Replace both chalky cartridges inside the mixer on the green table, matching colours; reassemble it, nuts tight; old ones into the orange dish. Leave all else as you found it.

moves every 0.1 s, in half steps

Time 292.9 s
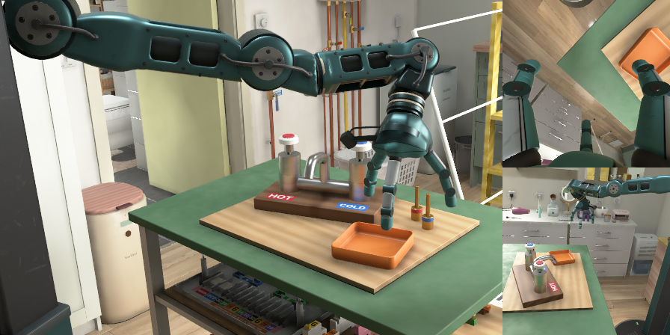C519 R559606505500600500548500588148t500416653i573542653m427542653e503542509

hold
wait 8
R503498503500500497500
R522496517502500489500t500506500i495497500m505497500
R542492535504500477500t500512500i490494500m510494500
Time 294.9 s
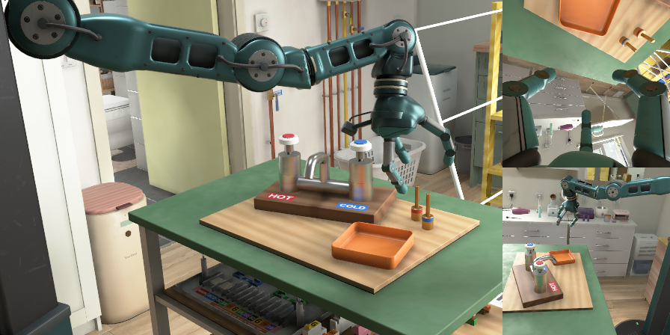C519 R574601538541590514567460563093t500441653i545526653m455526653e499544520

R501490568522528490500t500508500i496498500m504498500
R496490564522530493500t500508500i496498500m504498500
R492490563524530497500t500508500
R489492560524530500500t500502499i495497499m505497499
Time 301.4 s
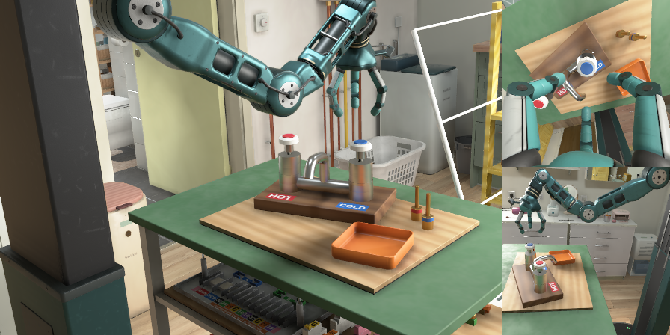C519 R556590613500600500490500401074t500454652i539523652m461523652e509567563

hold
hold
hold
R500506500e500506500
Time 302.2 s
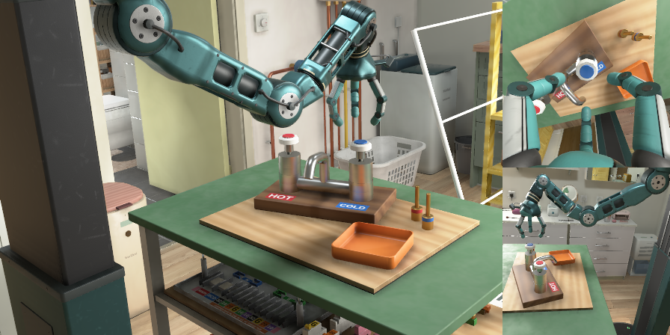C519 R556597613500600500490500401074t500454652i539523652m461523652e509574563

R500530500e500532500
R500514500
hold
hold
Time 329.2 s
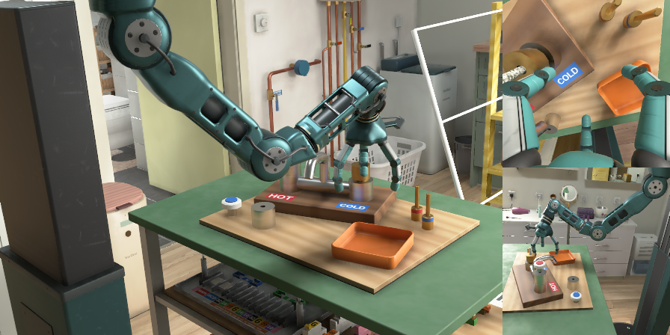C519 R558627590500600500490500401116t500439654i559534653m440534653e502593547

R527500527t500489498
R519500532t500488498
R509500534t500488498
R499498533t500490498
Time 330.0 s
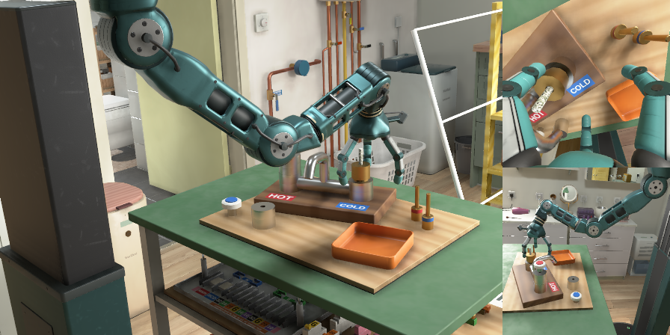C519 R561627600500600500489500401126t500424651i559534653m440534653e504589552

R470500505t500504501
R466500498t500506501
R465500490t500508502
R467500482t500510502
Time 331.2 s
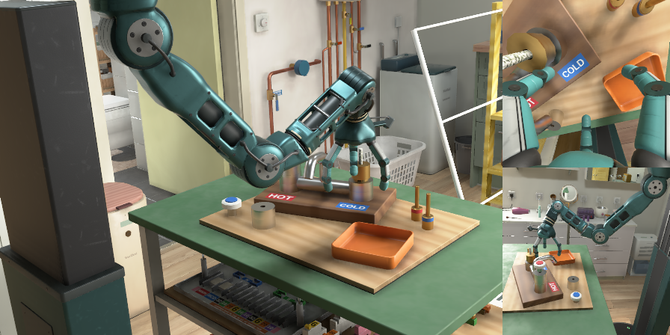C519 R553626591500600500490500401117t500437653i559534653m440534653e498597546

R532498495t500494499
R537498505t500493499
R538500512t500492499
R534500522t500489499
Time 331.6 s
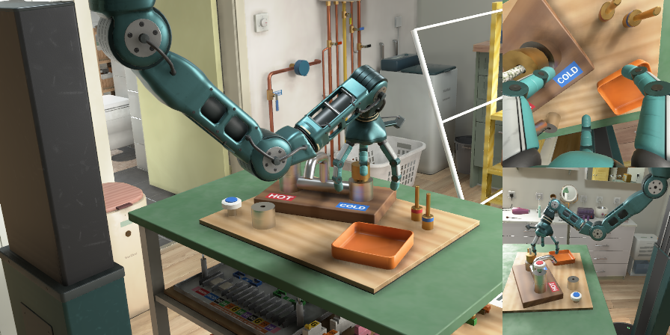C519 R558626590500600500490500401117t500438653i559534653m440534653e502593547

R529500528t500488498
R517498534t500487498
R508498535t500487498
R498498534t500490498
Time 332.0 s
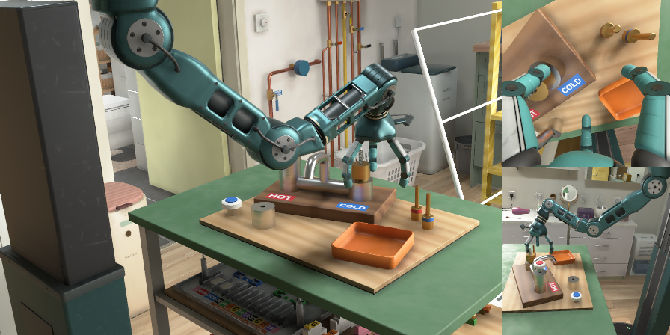C519 R564626595500600500488500401122t500430653i559534653m440534653e506589550

R492498528
R485498521t500499499
R482498516t500504501
R475500512t500507502
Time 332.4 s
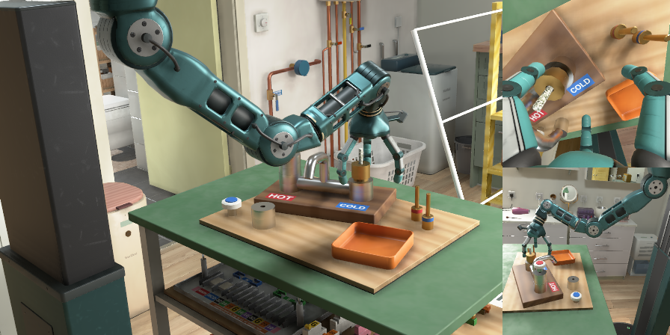C519 R561626601500600500489500401126t500424651i559534653m440534653e504589552

R472502509t500508502
R480502520t500508502
R493500530t500509501
R500498523t500507501
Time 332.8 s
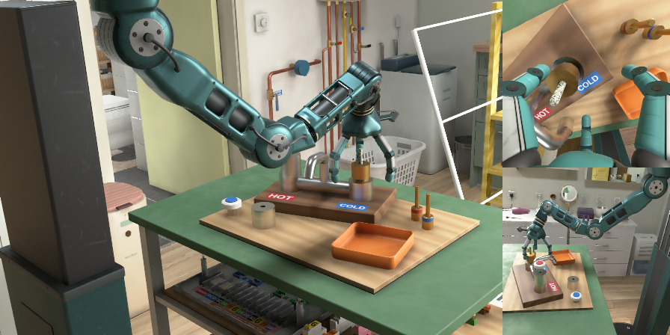C519 R558626605500600500489500401121t500432653i559534653m440534653e503590554

R502500510t500501500
Rt500498500
hold
R499498496
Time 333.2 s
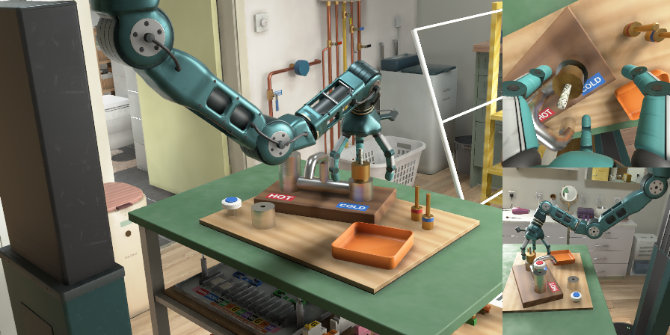C519 R558626606500600500489500401120t500432653i559534653m440534653e503589555

R486500478t500499500
R473502459
R468502461
R473500468t500504500
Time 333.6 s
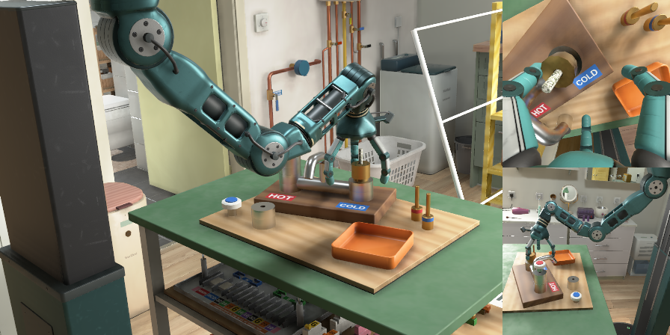C519 R554626601500600501490501401126t500424652i559534653m440534653e499594551

R480500469t500508501
R490500468t500509501
R498500467t500509501
R508500472t500508501
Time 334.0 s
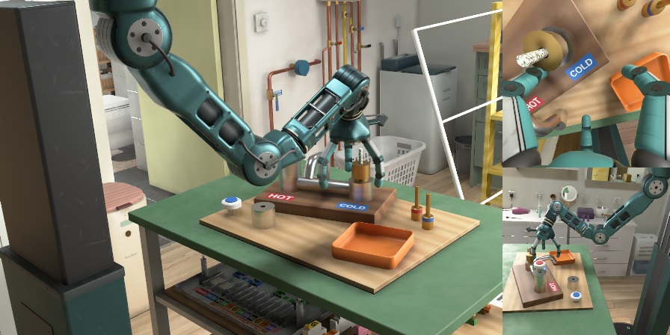C519 R550626596500600500490500400122t500429652i559534653m440534653e496597548

R515500479
R521500484
R525500488t500499500
R531500494t500497500
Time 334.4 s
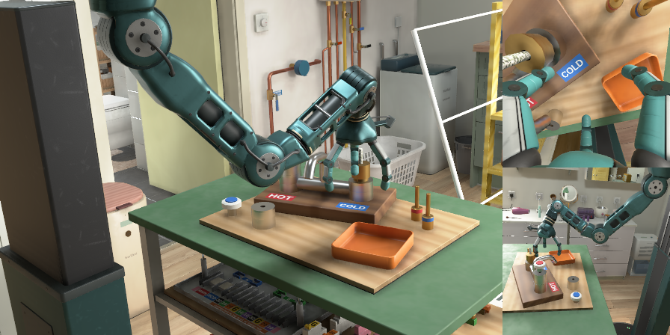C519 R553626591500600500490500400117t500437653i559534653m440534653e498597546

R535500501t500496500
R537500508t500494499
R536500518t500491499
R530500527t500490499
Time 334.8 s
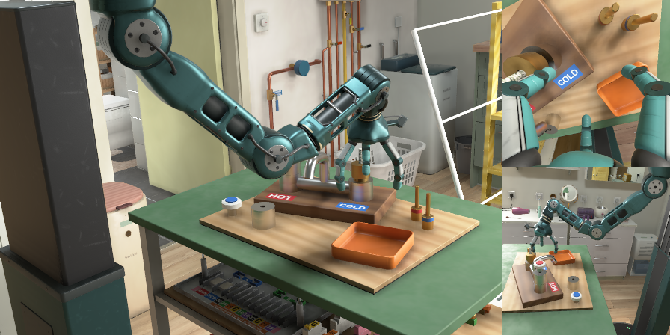C519 R560626591500600500489500401116t500439653i559534653m440534653e503593547

R520500531t500488499
R512500534t500487498
R500498534t500488498
R493498533t500491498
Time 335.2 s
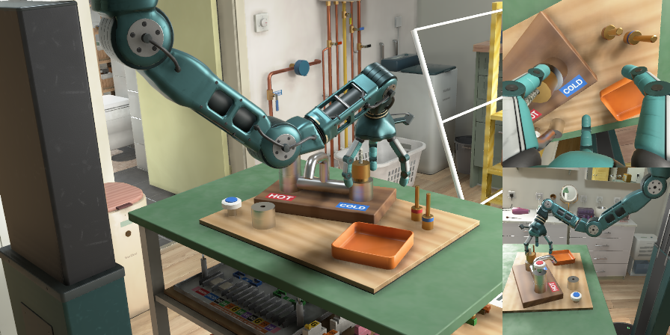C519 R564626597500600500489500401123t500428652i559534653m440534653e506589551

R488500524
R482500519t500499499
R477498512t500505501
R473498507t500507502
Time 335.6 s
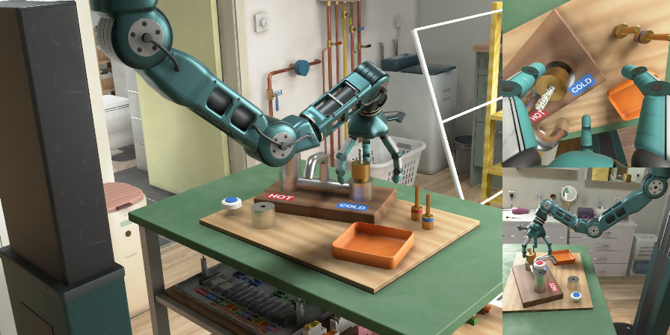C519 R561626601500600500489500401126t500424651i559534653m440534653e504589553

R469500500t500508502
R465502493t500509502
R464500485t500510502
R470500476t500512502
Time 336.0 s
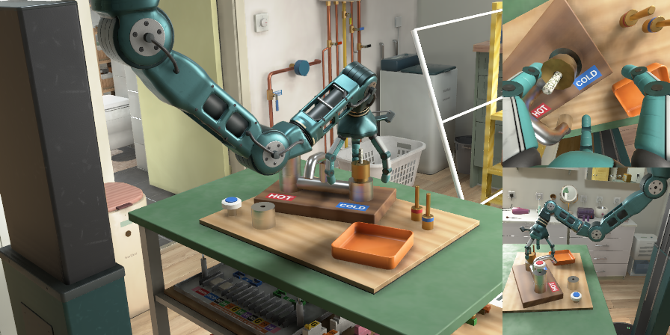C519 R554626601501600501489501401126t500424652i559534653m440534653e500593552

R478500471t500513502
R487502468t500512501
R497502469t500510501
R505502472t500507500
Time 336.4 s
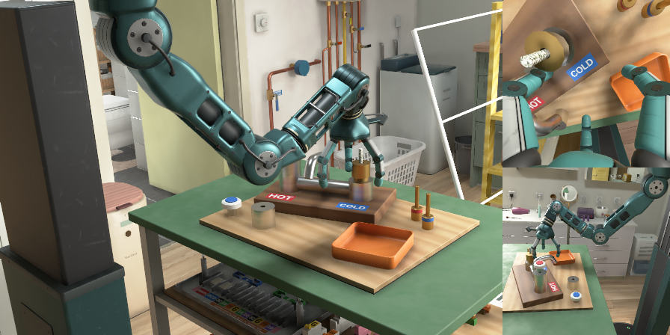C519 R550626596500600500490500401117t500437653i559534653m440534653e497597548

R511500477t500502500
R514500480t500499500
R520498486t500494500
R525498491t500493500
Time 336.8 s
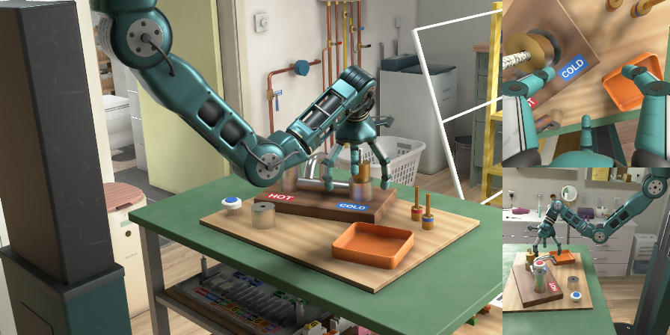C519 R553626591500600500489500401117t500437653i559534653m440534653e498597546

R531500500t500494499
R533500507t500493499
R533502515t500492499
R531502522t500491499
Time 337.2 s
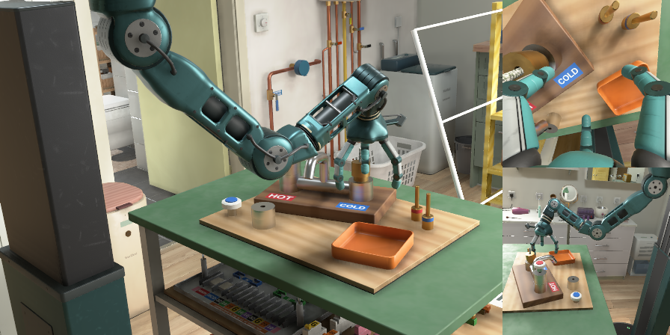C519 R560626591500600500489500401117t500437653i559534653m440534653e503593547

R523502528t500489498
R515500531t500489498
R505500530t500492498
R498498528
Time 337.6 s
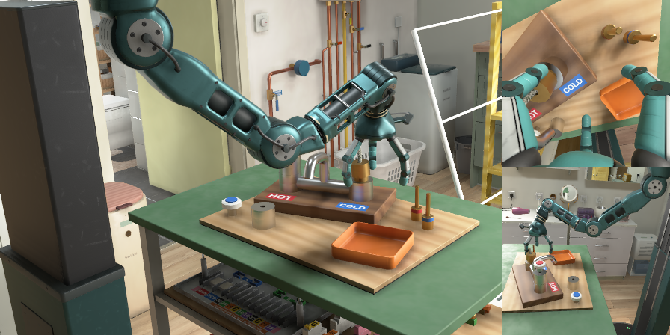C519 R564626596500600500489500401124t500426651i559534653m440534653e506589550

R490498524t500499500
R486498520t500501501
R480500514t500503501
R475500509t500504501
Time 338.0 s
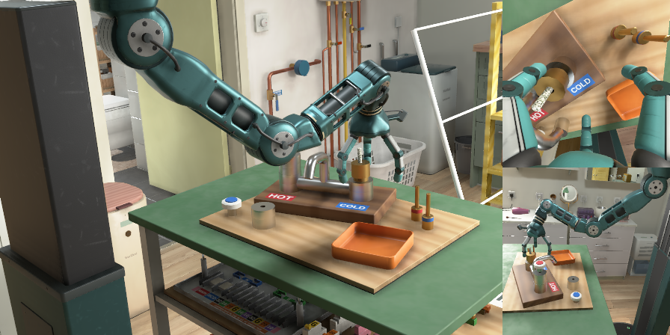C519 R561625601500600500489500401125t500425652i559534653m440534653e505589553

R469500503t500504501
R467500496t500506501
R467502488t500507501
R472500481t500509501
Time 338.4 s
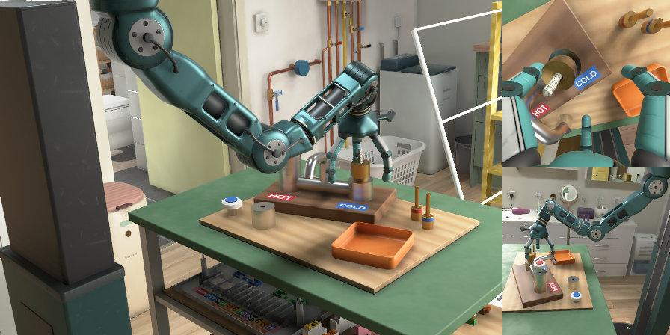C519 R555625601501600500490501401125t500425652i559534653m440534653e500593552

R476500473t500510501
R484502470t500510501
R493502470t500509501
R498500473t500506501
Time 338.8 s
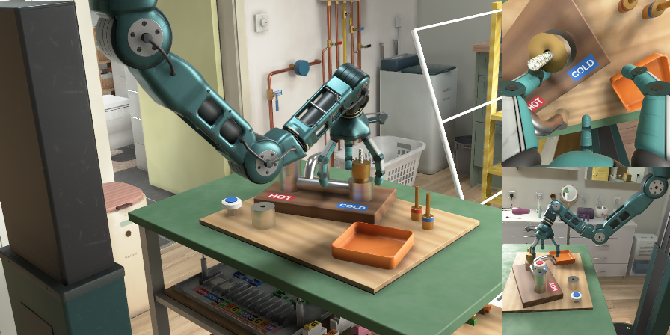C519 R550625596500600500490500400119t500434652i559534653m440534653e497597549

R490500485
R479500502t500499501
R483500526t500496500
R498500542t500495500
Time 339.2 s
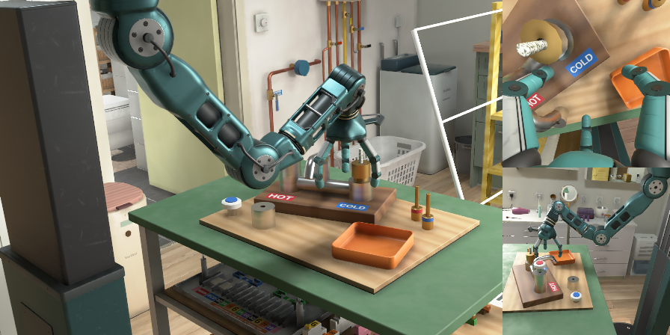C519 R548626596500600500489500401119t500435653i559534653m440534653e495598549

R505500532t500496499
hold
R501500501
hold
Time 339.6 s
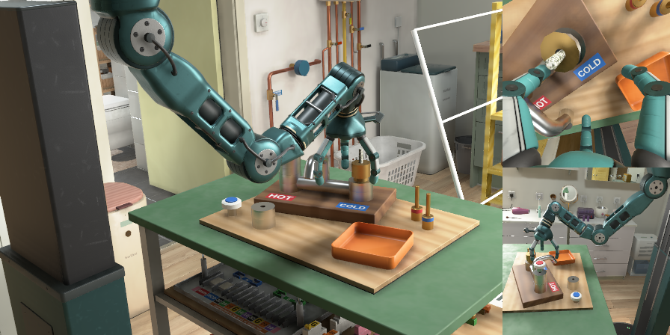C519 R548626601500600500489500401121t500431652i559534653m440534653e496596551

R500498503
R514498517
R531500531
R547502529
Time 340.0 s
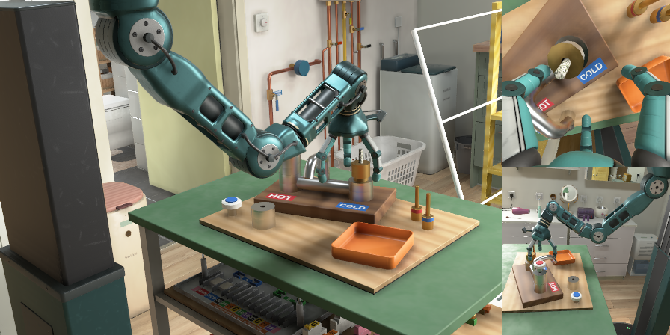C519 R550625603500600500489500401121t500431652i559534653m440535653e498594553

R550500518
R534498505
hold
hold
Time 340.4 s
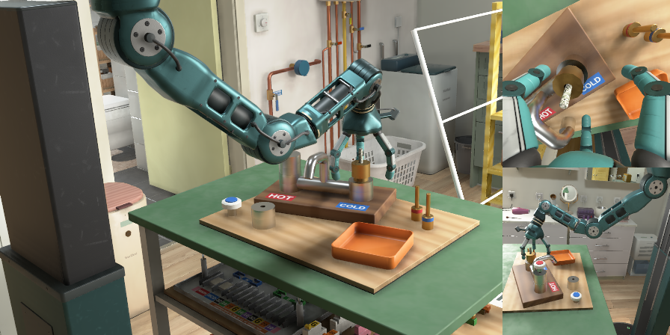C519 R558625606500600500489500401121t500431652i559534653m440535653e503589555

hold
hold
hold
R501502501
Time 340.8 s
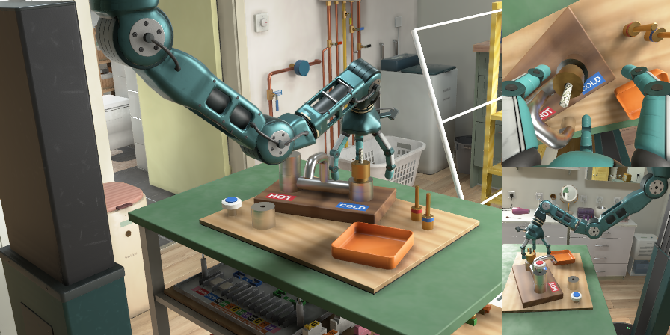C519 R558625606500600500489500401121t500431652i559534653m440535653e503589555

hold
hold
R500500500
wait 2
R501500501t500506500i497498500m504498500
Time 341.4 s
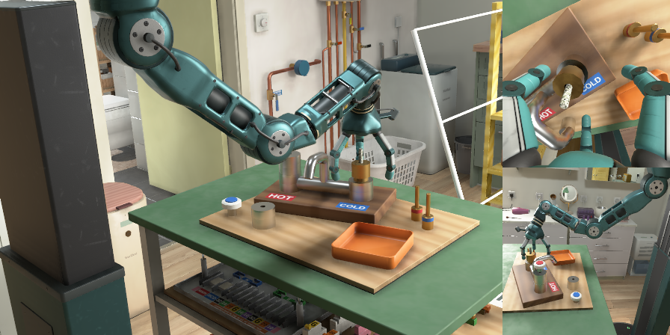C519 R558626606500600500489500401121t500431652i559534653m440535653e503589555

R500500503
R500500506
R500502506i497498500m504498500
R500500508t500501500i497498500m504498500
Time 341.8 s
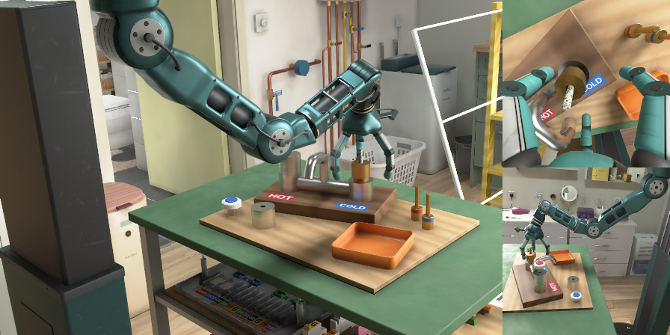C519 R558626607500600500489500401112t500437652i556532653m444532653e503588556

R499500507500502500500t500502500i497498500m504498500
R499500507500508500500t500503500i497498500m504498500
R500500506500512500500t500503500i497498500m504498500
R500500506500512500500t500503500i497498500m504498500
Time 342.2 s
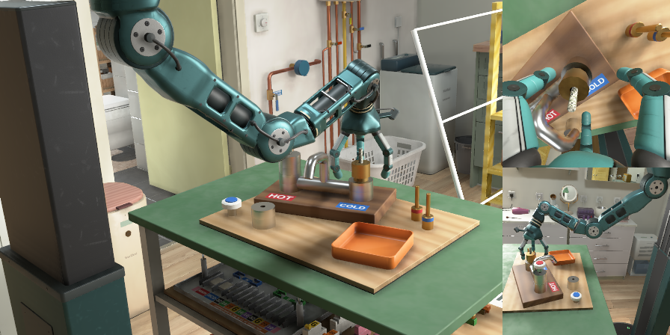C519 R558626609500600500485500401103t500439652i552530653m449529653e503588557

R499500507500512500500t500503500i496498500m504498500
R499500507500512500500t500503500i496498500m504498500
R499500507500512500500t500503500i496498500m504498500
R500500506500512500500t500503500i496498500m504498500
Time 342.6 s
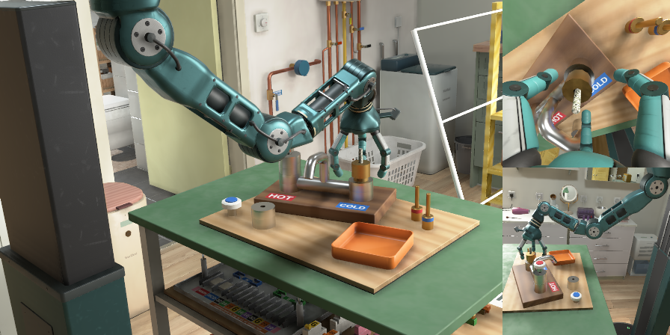C519 R558626610500600500476500403094t500443652i548528653m454527653e502588557

R500500506500510500500t500503500i496498500m504498500
R500500506500510500500t500504500i496498500m504498500
R501500507500512500500t500505500i496498500m504498500
R501500507500512500500t500505500i496498500m504497500
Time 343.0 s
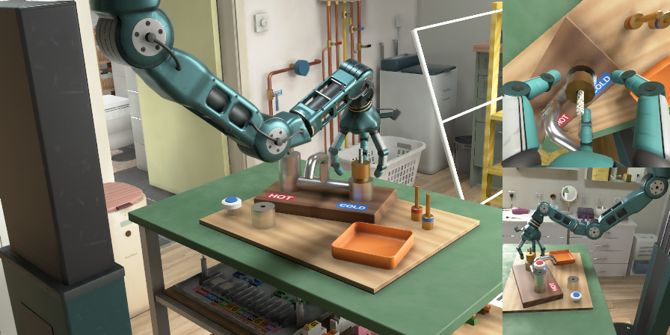C519 R558626611500600500468500405084t500448652i544525653m458524653e501588558

R501500507500512500500t500505500i496498500m504497500
R501500507500512500500t500505500i496497500m504497500
R501498507500512500500t500505500i495497500m504497500
R500498506499512499500t500505500i495497500m505497500
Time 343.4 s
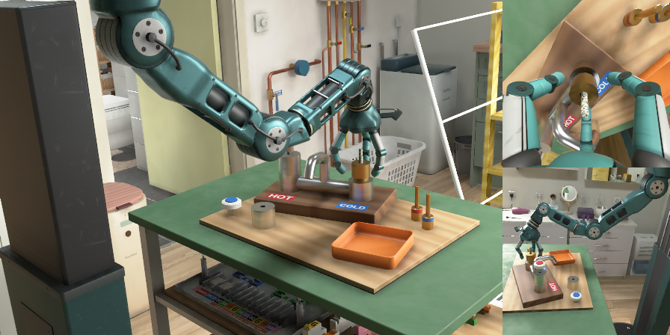C519 R559626613500600500460500408073t500454652i539522653m463521653e501588559

R501500504500512500500t500505500i495497500m505497500
R501500504500512500500t500505500i495497500m505497500
R503500503500512500500t500505500i495497500m505497500
R501500501500512500500t500505500i495497500m505497500
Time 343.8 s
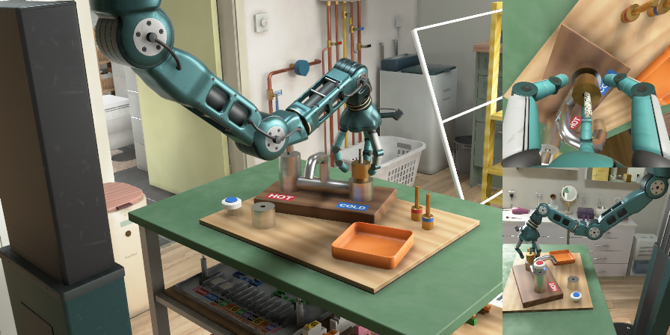C519 R559626614500600500452500412059t500460652i533519653m469518653e500588560

R501500501500512500500t500505500i495497500m505497500
R500500500500512500500t500505500i495497500m505497500
R500500500500510500500t500505500i495497500m505497500
R500500500500510500500t500505500i495497500m505497500
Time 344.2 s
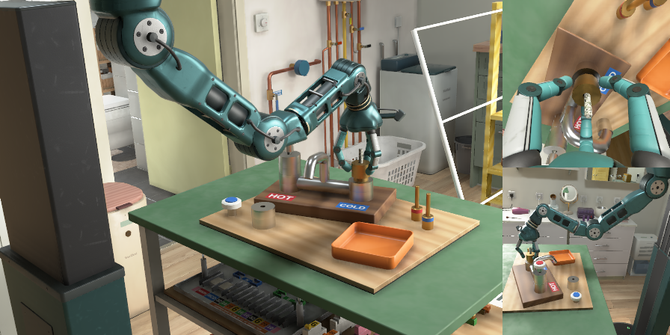C519 R559626614499600500445500417046t500467652i527516653m474515653e500588561

R499500501500508497500t500505500i495497500m501500500
Rt500505500i499499499
R500500500500502500500t500502500
Rt500504499i491495497m509495497
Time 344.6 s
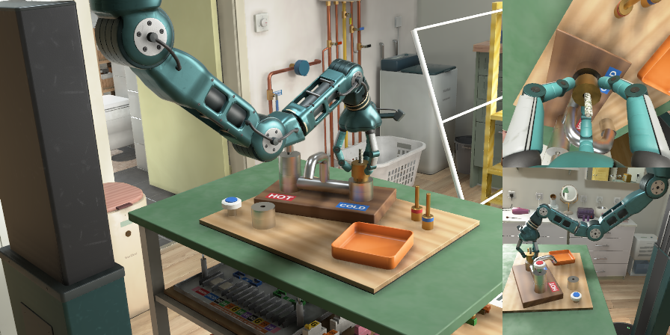C519 R559626614501600500441500419043t500471653i526515653m474515653e499589561

Rt500509497i484491494m516491494
R500500500t500513495i480489492m520489491
Rt500509497i486492495m514492495
R500500500500496500500
R500498500500484500500t500508497
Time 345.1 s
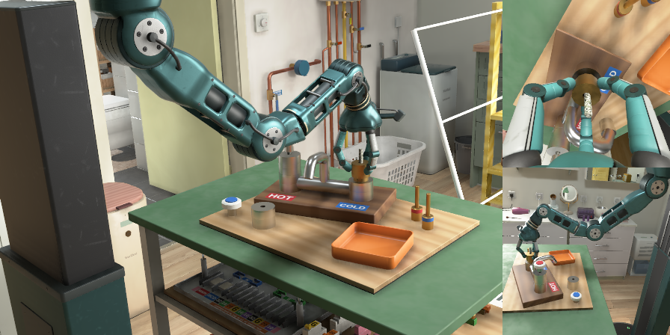C519 R559626614500600500442500419040t500472652i525514653m476514653e499589561

R500496500500470500500
R501494501500462500500
R501494501500460500500
R500494500500460500500t500510496i485491493m515492493
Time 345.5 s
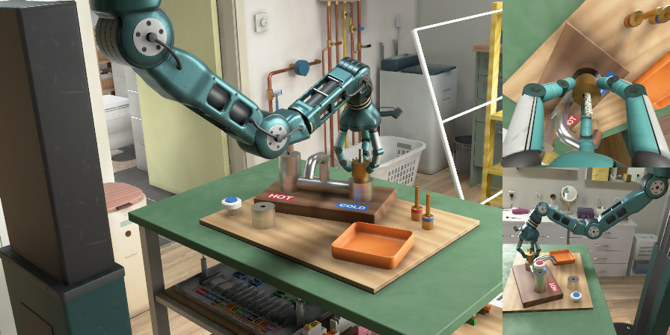C519 R559625614500600500464500407040t500472652i525514653m476514653e502587560

R500492500500460500500t500511495i483491492m517491492
R500494500500462500500t500510496i485492493m515492493
R501494501501464501500t500508497i487493495m513493495
R500496500501478501500t500509497i486492494m514493494
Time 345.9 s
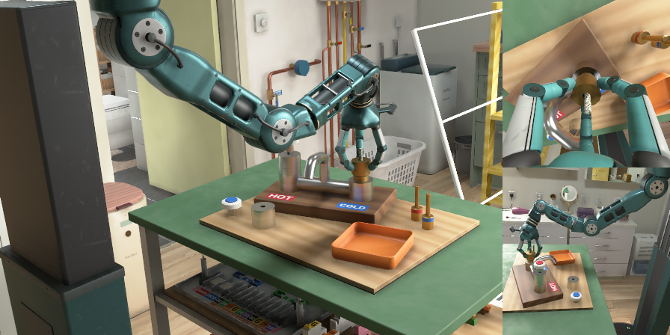C519 R559624614500600500491500400040t500472652i525514653m476514653e505584560

R500498500500492500500t500510496i484491493m516492493
Rt500512496i482490492m517491492
Ri482490492m518490492
Ri482490492
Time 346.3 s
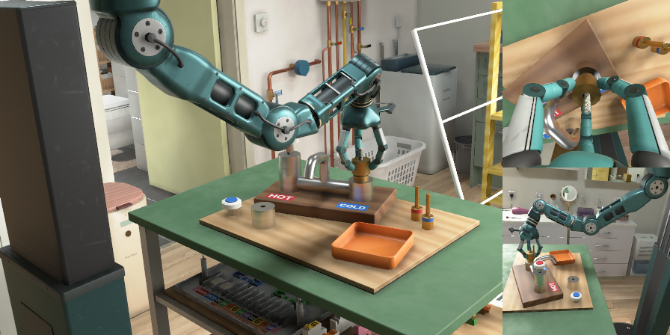C519 R559624614500600500495500400039t500472652i524514653m476514653e505583560

Rt500510496i484491493m515492493
R499498499t500508497i487493495m513493495
R499496499
Rt500509497i486492494m514493494
Rt500511496i484491493m516492493
Rt500512496i483490493m517491492
Rt500513495i482490492m518490491
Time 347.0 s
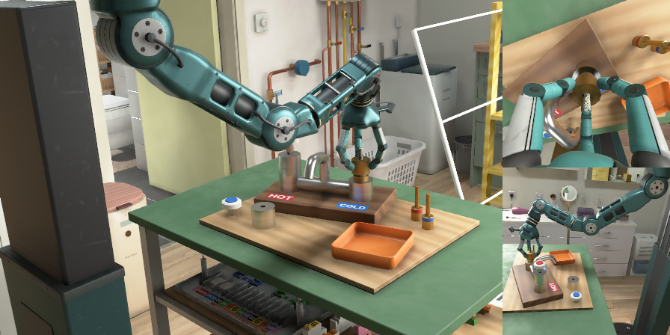C519 R559624614500600500495500400039t500472652i524514653m476514653e505583560

R500490500t500511496i484491493m516492493
R500474500t500508497i487493495m513493495
R500454500t500510497i485492494m514492494
R499436499t500511496i483491493m516491493
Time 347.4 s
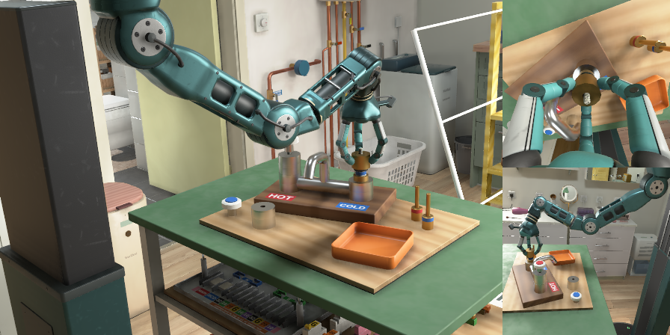C519 R559619614500600500495500400040t500472652i525514653m476514653e506582561

R499420496t500513495i482490492m518490492
R499404496500502500500m518490492
R490422476500506500500m518490492
R478466442500510500500m518491492
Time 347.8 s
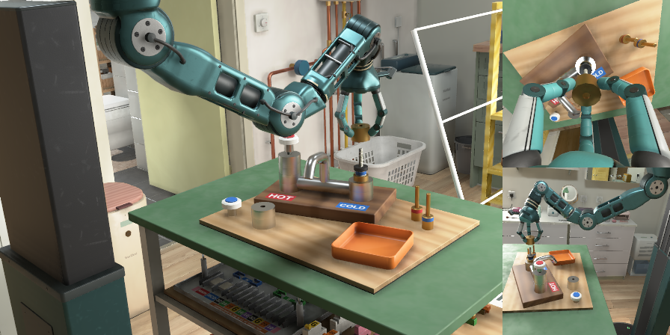C519 R558601612501600500493500400039t500472652i524514653m476514653e509577562

R468518418499512501500
R467550414499512501500
R464570423499512501500
R458576428499514501500
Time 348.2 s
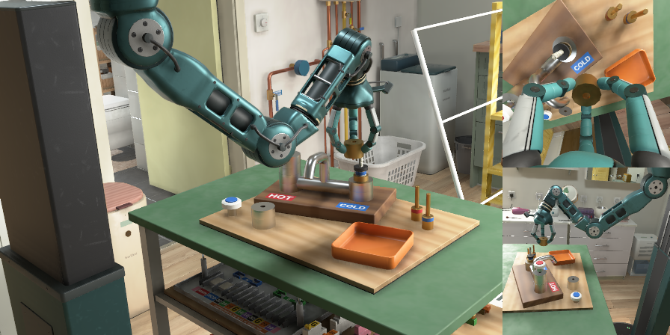C519 R552607597501600500485500401039t500472652i524514653m476514653e502591552

R450578437499514501500
R441576446500512500500
R434576453500512500500
R427574460499512501500
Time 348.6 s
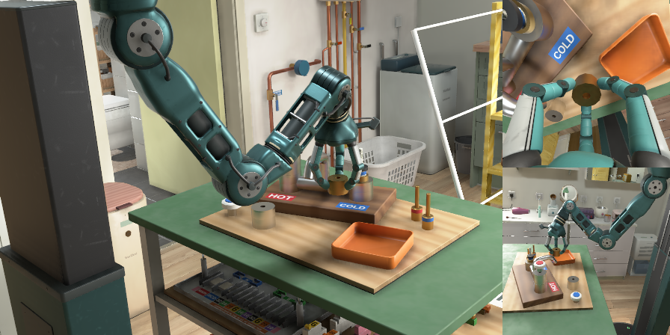C519 R539626583501600500475500403039t500472652i524514653m476514653e486606541

R426570467499512501500
R429568473499512501500
R439562477500510500500
R450554482500508500500
